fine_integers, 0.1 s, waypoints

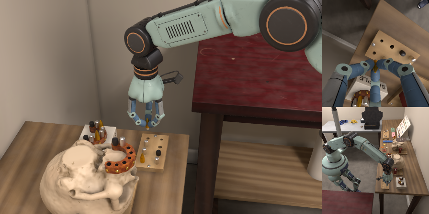R 625 -68 80, 0 0 -100, -32 95 0, 6, tips 0 -11 146, 10 5 146, -10 5 146. Camera 232 651 742, 35 -72 -60, -90 -44 0
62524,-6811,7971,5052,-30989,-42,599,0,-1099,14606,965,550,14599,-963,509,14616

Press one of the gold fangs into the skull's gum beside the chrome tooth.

60748,-1468,15747,5067,-30969,-47,0,0,-122,14116,-302,-107,13825,322,-233,13831
